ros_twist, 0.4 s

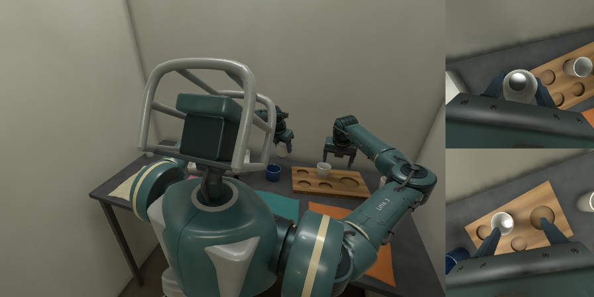R 642 -197 111, 33 1 -94, 6 -100 1, 84. L 642 35 122, 39 -12 -91, -30 -95 0, 57. Base. Camera -251 -219 635, 72 49 -49, 53 -84 -6

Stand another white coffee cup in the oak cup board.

right_twist: {linear: {x: -0.004, y: -0.204, z: 0.006}, angular: {x: 0.01, y: 0.02, z: -0.36}}
right_gripper: {position: 0.086}
left_twist: {linear: {x: -0.011, y: -0.122, z: -0.009}, angular: {x: 0.00, y: 0.00, z: -0.19}}
left_gripper: {position: 0.055}
cmd_vel: {linear: {x: 0.000, y: 0.000}, angular: {z: 0.000}}
